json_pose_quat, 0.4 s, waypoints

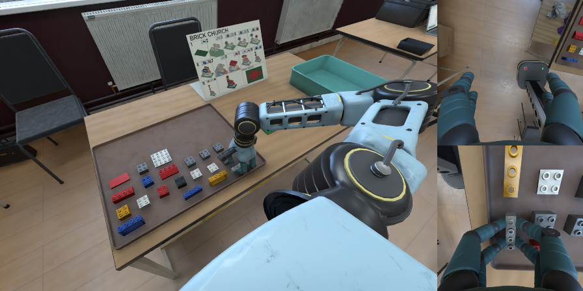R 307 -351 26, 0 0 -100, 99 -15 0, 8, tips 18 -11 129, 19 13 130, -19 13 130, -19 -12 130. L 397 338 314, 0 0 -100, 0 -100 0, 112, tips 19 66 131, 19 -66 131, -19 -66 131, -19 66 131. Head -44 50. Camera 108 -54 556, 46 -45 -77, -70 -72 0
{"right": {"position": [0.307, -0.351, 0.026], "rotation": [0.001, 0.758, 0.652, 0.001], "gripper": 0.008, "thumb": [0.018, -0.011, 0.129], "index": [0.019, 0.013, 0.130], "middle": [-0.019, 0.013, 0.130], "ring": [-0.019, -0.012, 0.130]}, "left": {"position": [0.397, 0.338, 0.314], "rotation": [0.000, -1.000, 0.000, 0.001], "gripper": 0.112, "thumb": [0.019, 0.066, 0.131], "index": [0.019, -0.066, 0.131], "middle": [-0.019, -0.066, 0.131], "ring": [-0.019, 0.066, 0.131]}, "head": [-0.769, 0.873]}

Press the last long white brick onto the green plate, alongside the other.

{"right": {"position": [0.307, -0.351, 0.058], "gripper": 0.000, "thumb": [0.018, 0.016, 0.112], "index": [0.019, -0.029, 0.098], "middle": [-0.019, -0.029, 0.098], "ring": [-0.019, 0.028, 0.098]}, "left": {"position": [0.396, 0.338, 0.315], "rotation": [-0.001, -1.000, 0.000, 0.001]}}
